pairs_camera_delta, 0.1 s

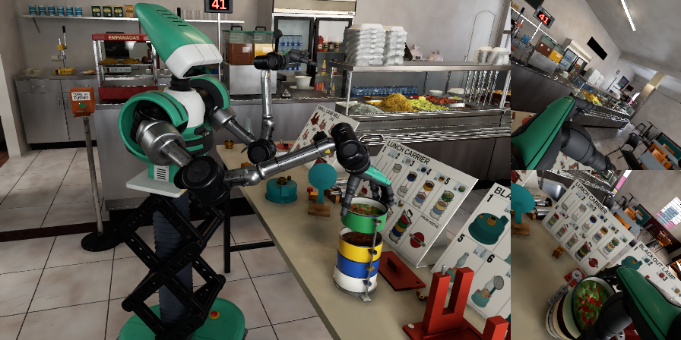R 269 92 965, -3 93 38, 85 -17 50, 96, tips 15 -15 122, 21 108 123, 4 107 125, -12 104 122, -28 100 105. L 212 -431 1492, 97 12 23, 13 54 -83, 96, tips 15 12 123, 21 -106 124, 4 -106 125, -13 -107 122, -28 -104 102. Base. Camera 646, 2 -94 -35

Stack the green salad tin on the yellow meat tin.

R: position x=+0 y=+14 z=+5 rotation rx=+0.0 ry=+0.0 rz=+0.0 grip=-4 thumb thumb_x=-4 thumb_y=+12 thumb_z=+2 index index_x=-1 index_y=-11 index_z=+3 middle middle_x=+1 middle_y=-12 middle_z=+1 ring ring_x=+1 ring_y=-7 ring_z=+1 little little_x=+0 little_y=-1 little_z=+0 | L: position x=+0 y=+0 z=+0 | base forward=+0 left=+0 turn_left=+0.0
